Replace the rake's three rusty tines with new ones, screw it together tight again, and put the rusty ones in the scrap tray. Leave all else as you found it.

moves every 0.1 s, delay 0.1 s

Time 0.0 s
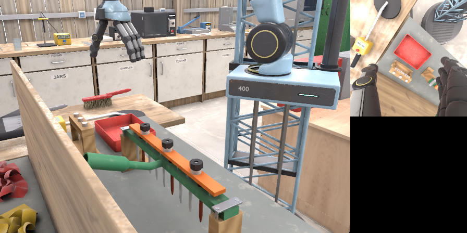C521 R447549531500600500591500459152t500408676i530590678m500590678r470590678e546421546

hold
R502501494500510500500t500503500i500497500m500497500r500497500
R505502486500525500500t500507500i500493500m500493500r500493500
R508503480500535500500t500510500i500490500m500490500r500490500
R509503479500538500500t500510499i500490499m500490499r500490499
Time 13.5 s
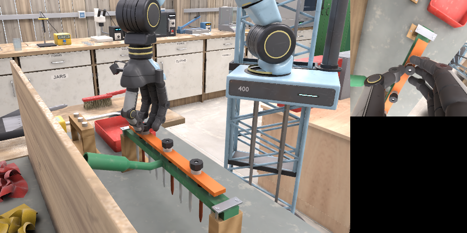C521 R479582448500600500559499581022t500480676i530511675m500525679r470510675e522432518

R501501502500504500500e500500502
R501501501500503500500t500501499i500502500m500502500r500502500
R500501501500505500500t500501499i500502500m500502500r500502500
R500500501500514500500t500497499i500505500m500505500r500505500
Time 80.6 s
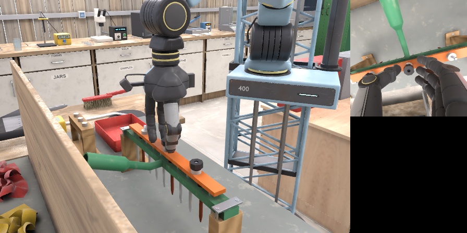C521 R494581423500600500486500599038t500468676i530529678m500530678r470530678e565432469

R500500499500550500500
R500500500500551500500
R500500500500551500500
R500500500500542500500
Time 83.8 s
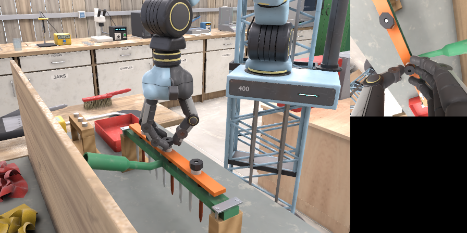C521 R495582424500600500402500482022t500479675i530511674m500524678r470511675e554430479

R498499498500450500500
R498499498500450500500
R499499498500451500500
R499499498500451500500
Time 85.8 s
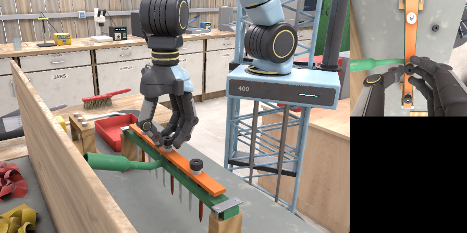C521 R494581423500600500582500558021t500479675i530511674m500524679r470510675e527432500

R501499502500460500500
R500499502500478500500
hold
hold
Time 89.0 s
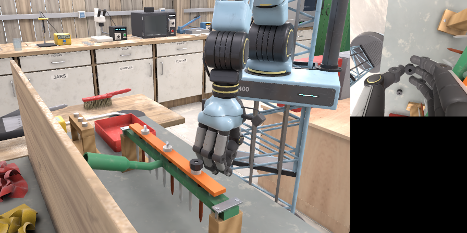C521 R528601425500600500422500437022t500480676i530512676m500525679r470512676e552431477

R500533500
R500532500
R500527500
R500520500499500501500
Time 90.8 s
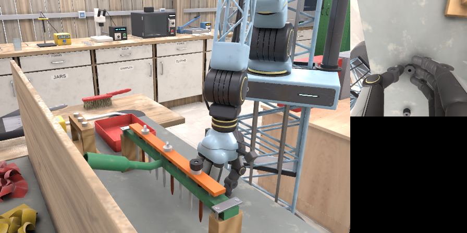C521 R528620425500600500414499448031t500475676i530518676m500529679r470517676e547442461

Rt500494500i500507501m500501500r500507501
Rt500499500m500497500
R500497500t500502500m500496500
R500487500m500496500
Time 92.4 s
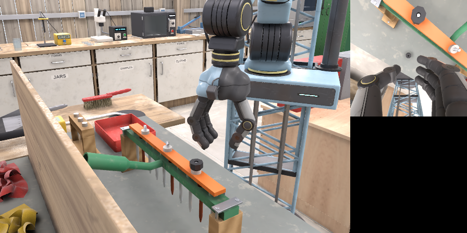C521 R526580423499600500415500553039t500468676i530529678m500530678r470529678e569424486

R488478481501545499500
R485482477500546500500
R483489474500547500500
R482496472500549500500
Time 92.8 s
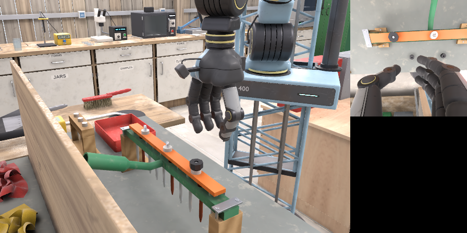C521 R522571415500600500465500594039t500468676i530529678m500530678r470529678e573424484

R480502470500550500500
R481506469500551500500
R483509473500547500500
R488514481500539501500e518523461
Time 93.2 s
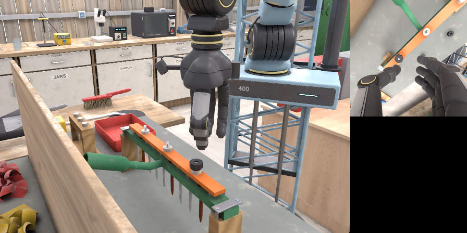C521 R514571403501600500536499593039t500468676i530529678m500530678r470529678e575430471

R493513490500528501500e523521467
R498507495e516512483
R499501499499503500500e505503496
Re500499500
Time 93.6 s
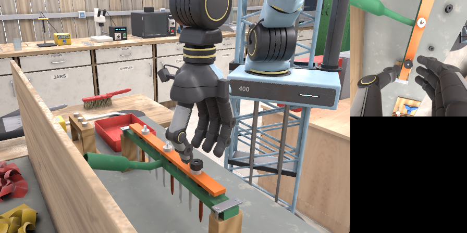C521 R510575397500600501571499571039t500468676i530529678m500530678r470529678e582438458

R500500501500500500500
R500504500
R499511501e506508490
R499517500e510513483
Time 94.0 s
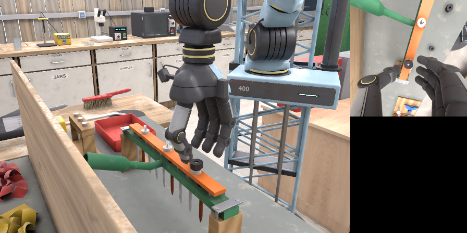C521 R510576397500600500571500570039t500468676i530529678m500530678r470529678e582438458

R500518499e512515482
R500514500e510512486
Re505506493
hold
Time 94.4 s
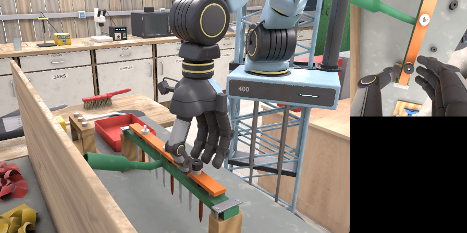C521 R510582397500600501571499570039t500468676i530529678m500530678r470529678e586444451

hold
hold
R500500500500498500500t500502500i500497500m500497500r500497500
R500500500500497500500t500506500i500494500m500493500r500494500
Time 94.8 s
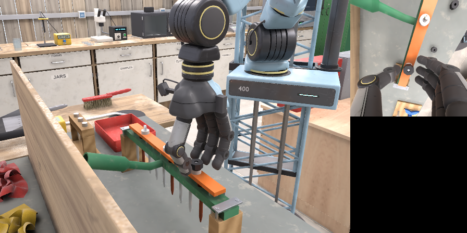C521 R510583397500600500571500570039t500468676i530529678m500530678r470529678e586444450

R500500500500497500500t500509500i500491500m500490500r500491500
R500500500500497500500t500511500i500489500m500489500r500489500
R500500500500496500500t500509500i500495500m500495500r500495500
R500500500500494500500t500499500i500495500m500501499r500495500
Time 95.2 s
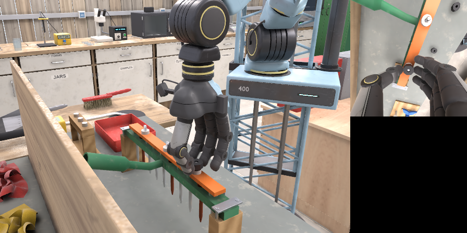C521 R510583397500600500568499574024t500475676i530521678m500522679r470521678e586444451

R500500500500486500500t500506498i500499499m500494498r500499499
R500500500500476500500t500513495i500495498m500490497r500495498
R499500501500464500500t500519492i500493497m500487496r500493497
R500499501500454500500m500487496
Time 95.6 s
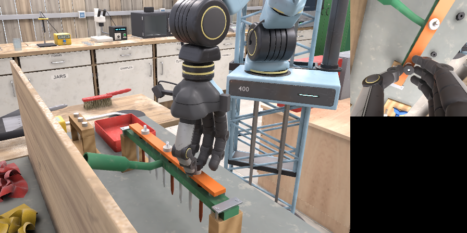C521 R510583397500600501551499586022t500477676i530516677m500522679r470516677e583443452

R500499501500449500500t500517493i500495498m500485495r500495498
R499499501499448500500m500484495
R499499501499449500500
R499499501499450500500i500499500r500499500
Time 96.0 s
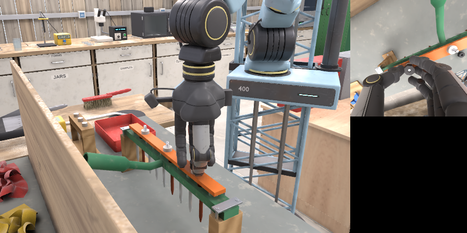C521 R510583397500600501484499599021t500479675i530510675m500523679r470510675e576439457

R499499501500451500500m500483495
R498499501500451500500
R498499500499451500500
R498499500499451500500
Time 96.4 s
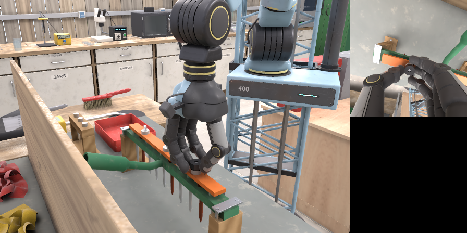C521 R510583397500600501423499564021t500479675i530509675m500523679r470509674e568437462

R498499500499451500500
R498499499500451500500
R498499499500451500500
R498499499500451499500
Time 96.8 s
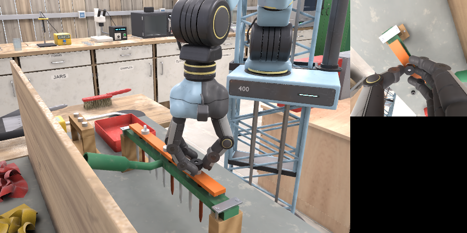C521 R510583398499600500400499497021t500479675i530509675m500523679r470509674e562435466

R498499499499451499500
R498499498499451500500
R499499498500451500500
R499499498500451500500
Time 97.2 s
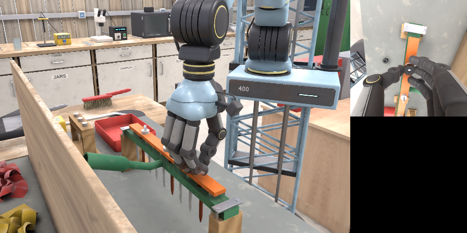C521 R510583398499600500426499433021t500479675i530509675m500523679r470509674e555434470

R499499498500451499500
R500499498500451500500
R500499498500451500500
R500499498500451500500
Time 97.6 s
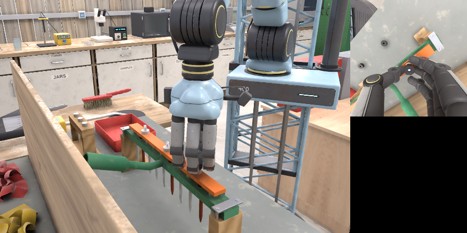C521 R510583398500600499488499401021t500479675i530509675m500523679r470509674e548434474

R501499498501451500500
R501499498501451500500
R501499499501450500500
R501499499500450500500
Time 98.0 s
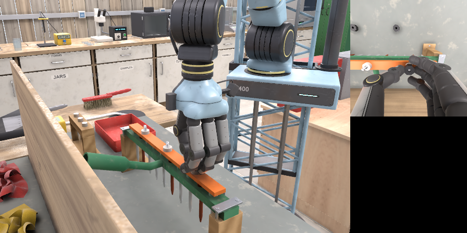C521 R509583398500600500556500417021t500479675i530509675m500523679r470509674e541435477

R501500499500451500500
R502499500501451500500
R502499500501451500500
R501500500500451500500
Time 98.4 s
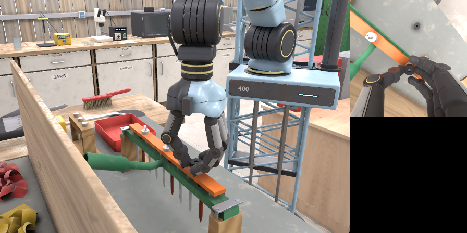C521 R509582397500600500597500474021t500479675i530509675m500523679r470509674e534436481

R501500501500451500500
R501500501501451500500
R501500501501450500500
R501500502500449500500
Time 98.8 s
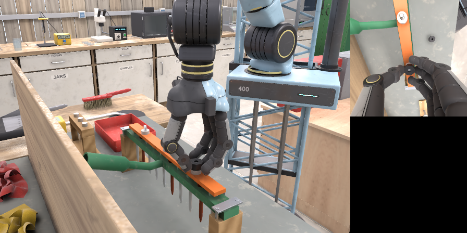C521 R510582397500600500590500544021t500479675i530509675m500523679r470509674e526438484

R500500502500449500500
R500500502500449500500
R500500502500461500500
R499500502500481500500
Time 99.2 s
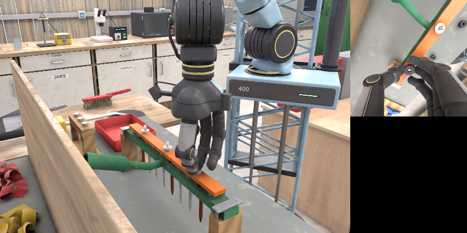C521 R510582397500600500537499593021t500479675i530509675m500523679r470509674e518442488

R499500502
hold
R500500501500500500500
hold
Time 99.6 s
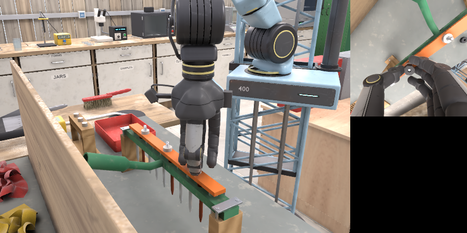C521 R510582397500600501520499598021t500479675i530509675m500523679r470509674e515443489

Rt500516494m500482494
hold
R499500501
R500500500500500500500
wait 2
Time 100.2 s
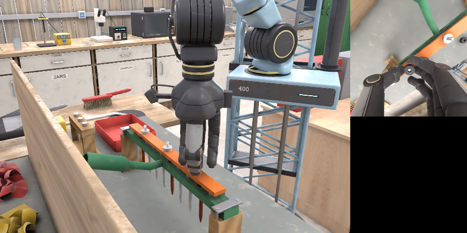C521 R510582397500600501520499598021t500479675i530509675m500523679r470509674e515443489

hold
R499500502499502500500t500510496m500487496
R499500503499504500500t500502499m500497499e497500505
R499500503500505501500t500499500m500501500e494502505
R498500502500505501500i500501500r500501500
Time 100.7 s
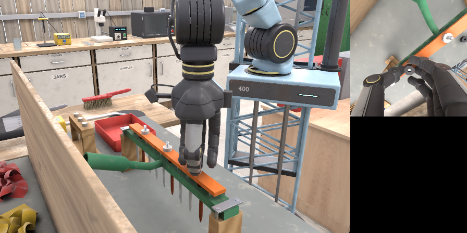C521 R510582397500600500522500597022t500478675i530509675m500523679r470509674e515443489

R499500501500504500500t500501499i500502500m500502500r500502500
R500500501500505500500t500500499
R500500501500514500500t500498499i500504500m500504500r500504500
R500500500500525500500t500493500i500513502m500506500r500513502
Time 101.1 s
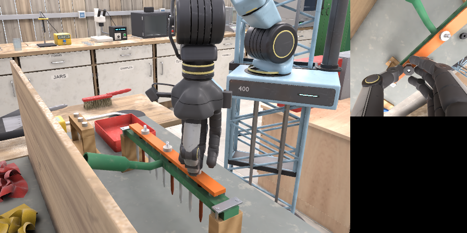C521 R510582397500600500529500596026t500476676i530510675m500525679r470510674e514444490

R500499500500537500500t500490500i500516503m500506499r500516503
R500499500500546500500i500514502m500502499r500514502
R500499500500550500500t500497501i500508502r500508502
R500500500499551500500t500501500i500504501r500504501
